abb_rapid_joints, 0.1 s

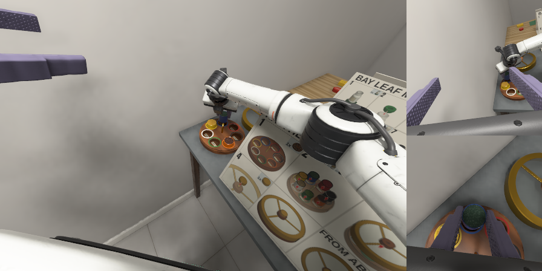R joints 84 -9 -97 41 -121 69 70, 691 17 83, 53 -11 -84, -20 -98 1, 42. L joints 25 60 49 144 -84 94 10, 360 294 449, 88 -38 -29, -45 -85 -25, 128. Torso joints 401. Base. Camera 148 15 519, 66 12 -74, 18 -98 0
T_ROB_R: MoveAbsJ [84.2,-9.3,-96.6,41.1,-120.6,68.8,69.9], vmax, fine, tool0;
T_ROB_R: g_MoveTo 41.9;
T_ROB_L: MoveAbsJ [25.2,59.9,49.3,143.7,-83.8,93.9,10.1], vmax, fine, tool0;
T_ROB_L: g_MoveTo 128.0;
Set_torso [400.7];
Set_base [0.0,0.0,0.0];

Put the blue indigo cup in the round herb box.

T_ROB_R: MoveAbsJ [83.9,-9.2,-96.8,41.4,-120.8,68.4,70.3], vmax, fine, tool0;
T_ROB_R: g_MoveTo 32.0;
T_ROB_L: MoveAbsJ [25.2,59.7,49.4,143.7,-83.8,94.0,10.0], vmax, fine, tool0;
Set_base [-0.1,0.0,0.0];
